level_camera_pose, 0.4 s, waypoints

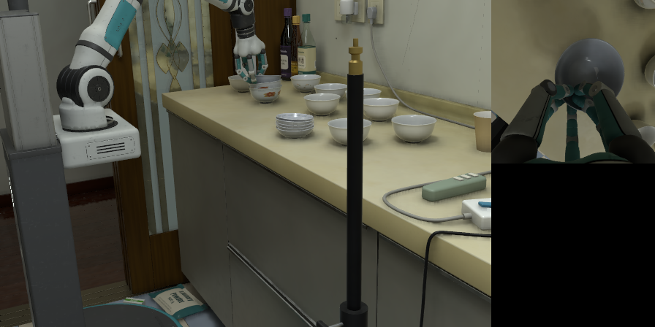R 18 340 2082, 16 97 18, 53 7 -85, 9, tips 0 -11 144, 13 -2 146, 3 7 143, -13 14 145, -18 -6 146. Base. Camera 695, -1 30 96, 100 5 0
R504585771516597518553507415009t500500500i500500500m500500500r500500500l500500500 B500500500

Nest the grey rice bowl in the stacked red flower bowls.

R505585770519596520553507415038t500482503i510494501m518518505r501506503l494498502
